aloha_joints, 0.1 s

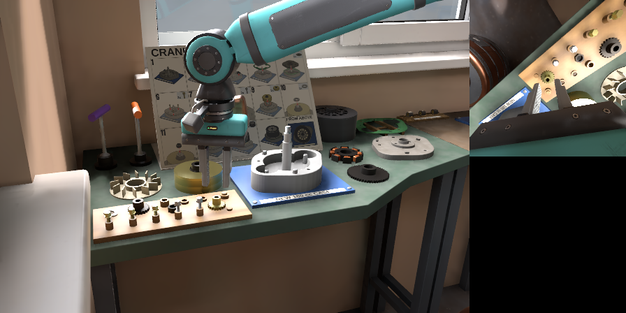R joints 2 11 100 0 68 88, 752 -27 67, 0 0 -100, 100 -1 0, 28. Base. Camera 611 690 396, 14 -92 -36, -99 -14 -1
[0.040, 0.197, 1.751, 0.002, 1.186, 1.535, 0.25, 0.000, 0.000, 0.000]

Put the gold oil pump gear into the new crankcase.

[0.040, 0.209, 1.778, 0.002, 1.148, 1.535, 0.25, 0.000, 0.000, 0.000]
